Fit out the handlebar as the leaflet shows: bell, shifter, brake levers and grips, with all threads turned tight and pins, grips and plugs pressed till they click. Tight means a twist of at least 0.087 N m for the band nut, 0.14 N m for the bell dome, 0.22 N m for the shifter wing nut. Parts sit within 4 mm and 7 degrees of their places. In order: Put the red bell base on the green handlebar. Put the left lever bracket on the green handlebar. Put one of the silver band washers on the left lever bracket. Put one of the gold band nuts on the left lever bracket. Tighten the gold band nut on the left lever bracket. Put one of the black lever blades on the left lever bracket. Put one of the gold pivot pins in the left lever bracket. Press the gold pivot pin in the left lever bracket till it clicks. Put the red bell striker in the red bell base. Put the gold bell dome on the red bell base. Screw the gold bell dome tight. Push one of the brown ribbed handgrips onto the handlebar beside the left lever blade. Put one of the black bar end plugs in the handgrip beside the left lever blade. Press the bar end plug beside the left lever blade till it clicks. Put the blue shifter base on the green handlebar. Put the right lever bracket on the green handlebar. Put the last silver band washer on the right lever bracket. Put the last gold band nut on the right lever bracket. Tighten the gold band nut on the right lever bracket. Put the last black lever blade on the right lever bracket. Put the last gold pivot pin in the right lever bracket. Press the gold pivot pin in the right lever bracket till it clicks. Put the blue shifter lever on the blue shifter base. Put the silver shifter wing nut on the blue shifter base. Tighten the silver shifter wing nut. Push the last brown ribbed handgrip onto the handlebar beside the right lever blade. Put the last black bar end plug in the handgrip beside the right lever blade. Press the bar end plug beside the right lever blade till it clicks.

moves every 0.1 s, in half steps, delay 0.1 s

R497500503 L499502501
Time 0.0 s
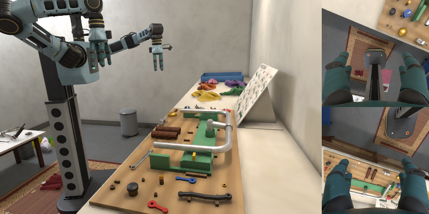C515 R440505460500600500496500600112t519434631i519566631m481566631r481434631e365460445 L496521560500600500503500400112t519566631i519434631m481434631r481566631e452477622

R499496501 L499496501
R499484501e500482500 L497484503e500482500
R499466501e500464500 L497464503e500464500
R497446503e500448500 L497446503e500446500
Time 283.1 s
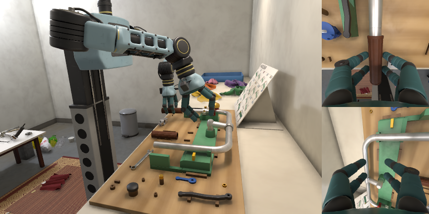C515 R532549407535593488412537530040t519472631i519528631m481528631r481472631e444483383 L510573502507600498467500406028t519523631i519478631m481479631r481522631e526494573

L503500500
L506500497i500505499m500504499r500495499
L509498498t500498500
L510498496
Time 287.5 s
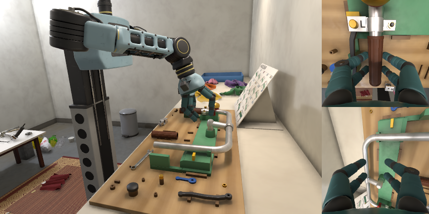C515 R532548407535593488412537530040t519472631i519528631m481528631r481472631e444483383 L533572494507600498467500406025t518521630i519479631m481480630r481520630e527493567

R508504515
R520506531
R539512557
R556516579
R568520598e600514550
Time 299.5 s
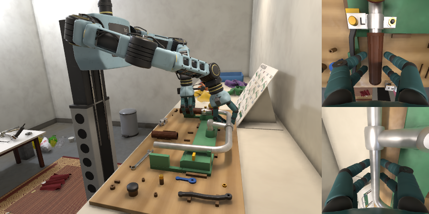C515 R567572447535593488412537530015t519485630i519516631m481516631r481485630e483497420 L533573494507600498467500406035t519526631i519474631m481474631r481525631e527492567

hold
hold
L499492501
L499480501
L499462501
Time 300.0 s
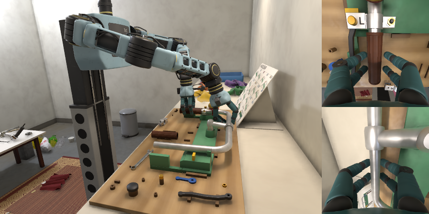C515 R567572447535593488412537530015t519485630i519516631m481516631r481485630e483497420 L532572494507600498467500406035t519526631i519474631m481474631r481525631e528492567

L499450501
L499450501
L497458500
L497474500
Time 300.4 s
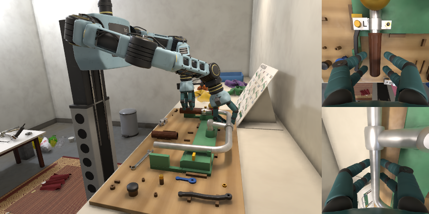C515 R567572447535593488412537530015t519485630i519516631m481516631r481485630e483497420 L532565494507600497467500406035t519526631i519474631m481474631r481525631e528489569

hold
hold
hold
hold
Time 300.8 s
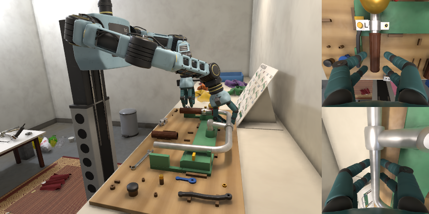C515 R567572447535593488412537530015t519485630i519516631m481516631r481485630e483497420 L532562494507600498467500406035t519526631i519474631m481474631r481525631e528487569

Rt500511495i500481491m500481491r500519491
Rt500499500i500499500m500499500r500501500
Rt500498500i500502500m500502500r500498500
Rt500497500i500504500m500504500r500497500
Rt500493500i500509500m500509500r500492500
Rt500492500r500491500
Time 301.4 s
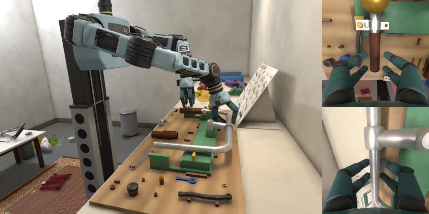C515 R567572447535593488412537530021t519481630i519518631m481518631r481481631e483497420 L532562494507600498467500406035t519526631i519474631m481474631r481525631e528487569

Rr500494500
Rt500498501m500502500
hold
hold
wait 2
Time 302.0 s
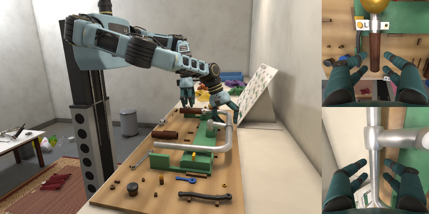C515 R567572447535593488412537530036t519474631i519526631m481526631r481474631e483497420 L532562494507600498467500406035t519526631i519474631m481474631r481525631e528487569

R499504501
hold
hold
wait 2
R494490500 L499492501
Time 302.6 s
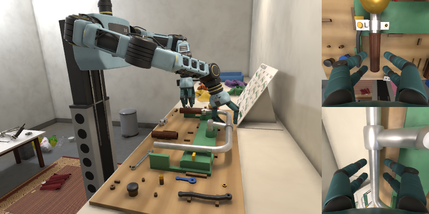C515 R567572448535593488412537530036t519474631i519526631m481526631r481474631e483498420 L532562494507600498467500406035t519526631i519474631m481474631r481525631e528487569

R490478501 L499480501
R482458501 L499464501
R470444500499496501500 L497452500
R448442482495486507500 L497454500
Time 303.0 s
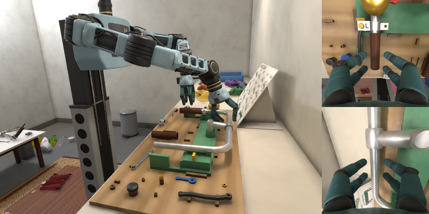C515 R566568448536593488412537530036t519474631i519526631m481526631r481474631e483496418 L532558494507600498467500406035t519526631i519474631m481474631r481525631e528486570

R428444460492474512500 L497462500
R404456433489458518500 L500476500
R385466413489446524500
R373474399489438526500e406454397 L497496500
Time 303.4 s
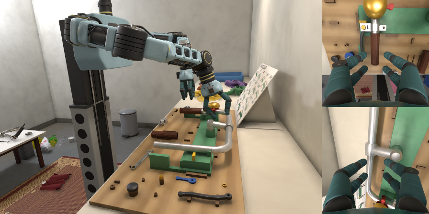C515 R555560441532594489407533515036t519474631i519526631m481526631r481474631e477491407 L532553494507600498467500406035t519526631i519474631m481474631r481525631e529483570

R367478394490436528500
R366480392492434527500
R363480392492434527500
R366478392495432527500 L499502501
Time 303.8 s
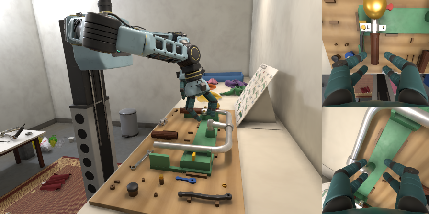C515 R534556424523597492404521480036t519474631i519526631m481526631r481474631e461484391 L532552494507600498467500406035t519526631i519474631m481474631r481525631e529483570

R365478393496432525500
R366478392499432525500
R366480392500432524500
R369480395502432523500
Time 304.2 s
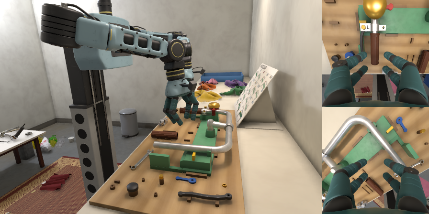C515 R513552407512599496416508446036t519474631i519526631m481526631r481474631e440480381 L532552494507600498467500406035t519526631i519474631m481474631r481525631e529483570

R376482402503436521500
R397484420502448517500
R423488440504460513500
R453494464
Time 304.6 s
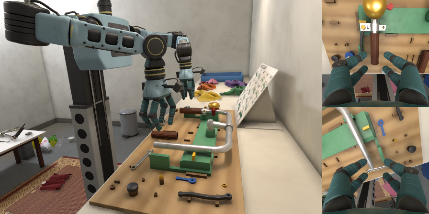C515 R495549392503600499438502422036t519474631i519526631m481526631r481474631e421478380 L532552494507600498467500406035t519526631i519474631m481474631r481525631e529483570

hold
R489500494500494503500
R496500498499498501500
hold
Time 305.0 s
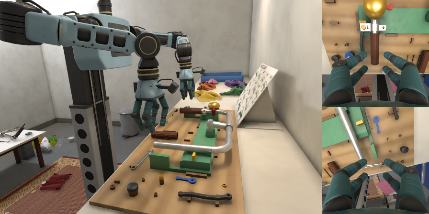C515 R491549388500600501444501417036t519474631i519526631m481526631r481474631e416477380 L532552494507600498467500406035t519526631i519474631m481474631r481525631e529483570

hold
B499499500
B493494500
B483484500
B472474500
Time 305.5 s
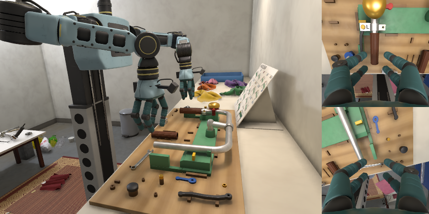C515 R490548388500600500444500417036t519474631i519526631m481526631r481474631e415477379 L532552493506600498467500406035t519526631i519474631m481474631r481525631e527483570

B465467500
B463466500
B468471500
B478480500
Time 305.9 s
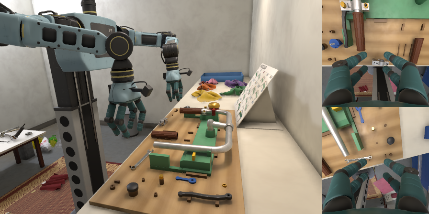C515 R472548380501600500444500417036t519474631i519526631m481526631r481474631e398477371 L513552485507600498467500406035t519526631i519474631m481474631r481525631e510483562

B490491500
hold
hold
hold
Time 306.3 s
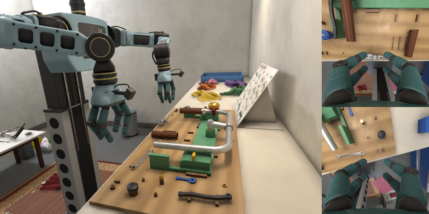C515 R465548376500600500444500417036t519474631i519526631m481526631r481474631e391477368 L506552482507600498467500406035t519526631i519474631m481474631r481525631e503483559

hold
hold
hold
hold
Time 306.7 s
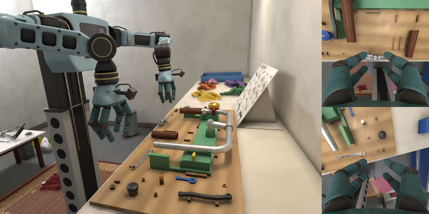C515 R465548376500600500444500417036t519474631i519526631m481526631r481474631e391477368 L506552482507600498467500406035t519526631i519474631m481474631r481525631e503483559

L504504510497490500500t500502500i500498500m500498500r500503501
L509506519496476498500
L518510535493454498500i500498500m500498500
L528514548487434498500r500501500
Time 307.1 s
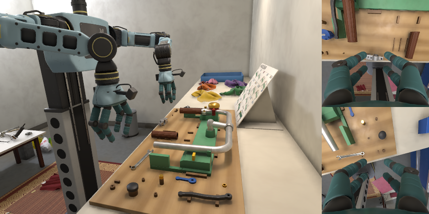C515 R465549377500600500444500417036t519474631i519526631m481526631r481474631e391477368 L507552483507600497471499404038t519527631i519473631m481473631r481527631e503483560

L537516561485418498500
L541518568483408499500
L542520573482404501500
L543520574480402502500
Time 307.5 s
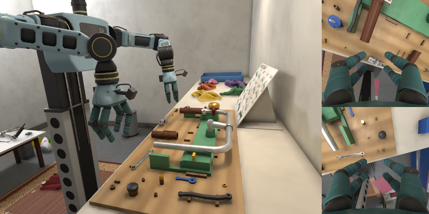C515 R465548377500600500444500417036t519474631i519526631m481526631r481474631e391477368 L513555491510599493511492401039t519528631i519472631m481472631r481528631e500485570

L543520574477400502500
L543520574477400505500
L543520574476400506500
L543522574476402506500e460500561
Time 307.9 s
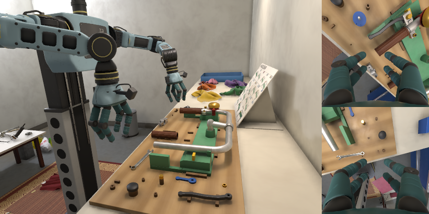C515 R465548377500600500444500417036t519474631i519526631m481526631r481474631e391477368 L520557502513598487561482423039t519528631i519472631m481472631r481528631e495487582

L545520573474402507500e459496559
L543520574474402510500e461494552
L543520574473402512500
L543520574471404513500
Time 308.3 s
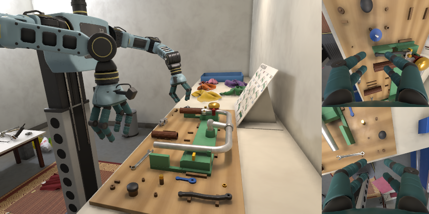C515 R465548377500600500444500417036t519474631i519526631m481526631r481474631e391477368 L527561513517597482592477468039t519528631i519472631m481472631r481528631e488487591

L545520573470404514500
L545520573470404514500
L542520570471408516500
L538518565471414516500
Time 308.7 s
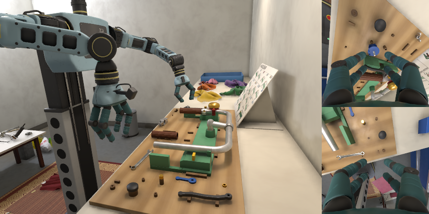C515 R465548377500600500444500417036t519474631i519526631m481526631r481474631e391477368 L534564525521595477596485523039t519528631i519472631m481472631r481528631e482487598

L530514554477432513500
L524510541481450509500
L514506525488470505500
hold
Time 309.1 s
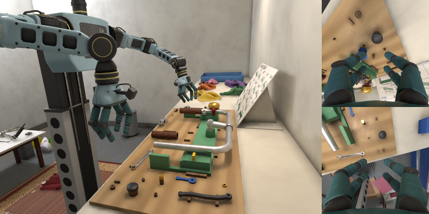C515 R465548377500600500444500417036t519474631i519526631m481526631r481474631e391477368 L540566533524593473579498561039t519528631i519472631m481472631r481528631e478487601

hold
hold
hold
hold
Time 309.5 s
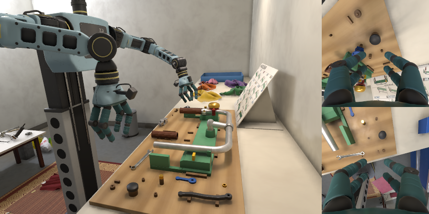C515 R465548377500600500444500417036t519474631i519526631m481526631r481474631e391477368 L541566535525593472575500566039t519528631i519472631m481472631r481528631e478487602

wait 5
L496504501492500494500
L494508505482500484500
L488514511466500469500
L484518515452500457500
L482516516451500458500
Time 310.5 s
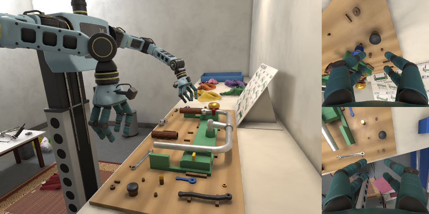C515 R465548377500600500444500417036t519474631i519526631m481526631r481474631e391477368 L541567535531588465575500566039t519528631i519472631m481472631r481528631e475486604

L485512513459500464500
L488510511467500473500
Re500498500 L490512507473500476500e477514510
Re500498500 L490512507474500478500e476524509
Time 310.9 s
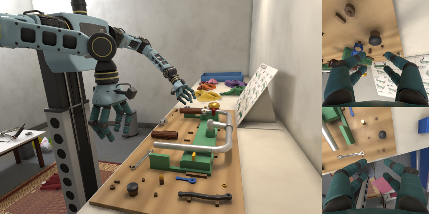C515 R465548377500600500444500417036t519474631i519526631m481526631r481474631e391477368 L539569537547570447575500566039t519528631i519472631m481472631r481528631e468485608

Re500498500 L488518508475500479500e476530506
L490522509477500478500e480532502
L492528510481500482500
L495530507
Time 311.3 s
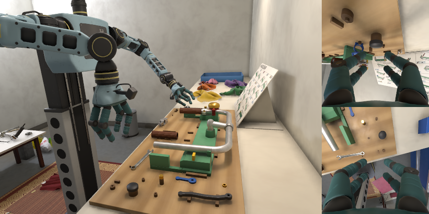C515 R465548377500600500444500417036t519474631i519526631m481526631r481474631e391477368 L538571538555556438575500566039t519528631i519472631m481472631r481528631e465489609

L498528504
L499522501
L499516501
hold
